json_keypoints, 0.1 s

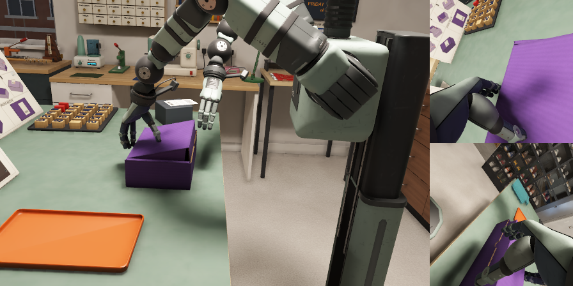R 347 -57 133, 11 -4 -99, 1 100 -4, 81, tips 13 -11 103, 17 89 104, 3 89 105, -10 90 102. L 515 22 84, -32 12 -94, -87 36 34, 81, tips 13 8 103, 17 -88 105, 3 -89 105, -11 -90 102. Base. Camera 251 923 442, 8 -93 -36, -99 -10 5
{"right": {"points": [334.0, -52.4, 251.9, 346.7, -107.0, 134.5, 347.8, -6.5, 131.0], "thumb": [12.7, -10.9, 103.0], "index": [17.4, 88.8, 104.3], "middle": [3.2, 89.3, 105.5], "ring": [-10.4, 90.1, 102.5]}, "left": {"points": [553.5, 6.7, 196.4, 471.5, 39.5, 100.8, 559.0, 3.6, 66.5], "thumb": [12.9, 8.2, 102.6], "index": [17.5, -88.0, 104.6], "middle": [3.1, -89.4, 105.2], "ring": [-10.7, -89.7, 101.8]}, "base": [0.0, 0.0, 0.000]}

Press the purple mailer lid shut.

{"right": {"points": [334.2, -52.5, 251.8, 346.8, -107.1, 134.4, 347.9, -6.6, 130.9], "thumb": [12.8, -10.9, 103.0], "index": [17.4, 88.6, 104.4], "ring": [-10.6, 90.0, 102.5]}, "left": {"points": [552.9, 6.8, 195.0, 471.5, 39.3, 98.9, 559.2, 3.6, 65.1], "thumb": [14.5, 6.3, 103.1], "index": [17.4, -88.6, 104.6], "middle": [3.2, -89.3, 105.1], "ring": [-10.7, -89.8, 101.7]}, "base": [0.1, 0.0, 0.000]}
